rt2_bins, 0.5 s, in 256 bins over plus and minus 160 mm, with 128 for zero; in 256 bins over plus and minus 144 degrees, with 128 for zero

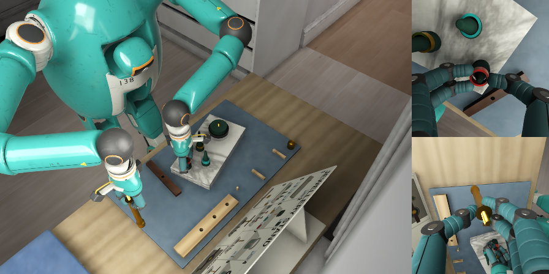R 464 -292 194, -7 0 -100, -100 0 7, 0, tips 0 -10 144, 12 10 147, -12 4 145. L 408 -58 63, 1 7 -100, 65 -76 -5, 16, tips 0 17 129, 12 -17 131, -12 -15 130. Base. Camera 915 -479 980, -45 45 -77, 73 69 -2

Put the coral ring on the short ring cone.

0 128 128 128 128 128 128 255 128 128 128 128 127 127 128 128 128 128 128 119 128 128 128 253 128 128 128 128 127 128 128 127 128 128 128 128
